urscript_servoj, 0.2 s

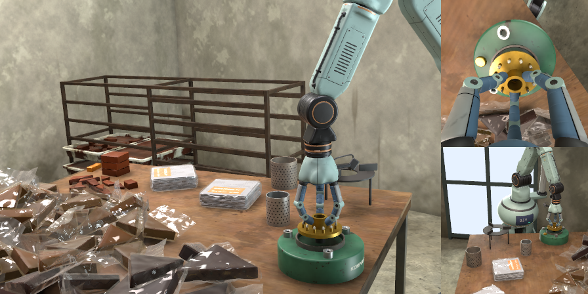R joints -15 17 127 -6 26 -68, 338 96 121, -1 0 -100, 5 100 0, 28, tips 0 -21 146, 20 11 146, -19 11 146. Torso joints 159. Base. Camera 337 1248 575, 19 -95 -24, -98 -18 -5
servoj([-0.2537, 0.2959, 2.2128, -0.1010, 0.4563, -1.1784])
rq_move(204)
set_thumb([0.000, -0.021, 0.146])
set_index([0.020, 0.011, 0.146])
set_middle([-0.019, 0.011, 0.146])
set_torso([0.159])
set_base([0.000, 0.000, 0.0000])

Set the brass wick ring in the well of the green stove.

servoj([-0.2524, 0.3224, 2.2145, -0.1067, 0.4277, -1.1731])
rq_move(230)
set_thumb([0.000, -0.002, 0.136])
set_index([-0.006, -0.004, 0.131])
set_middle([0.005, -0.003, 0.131])
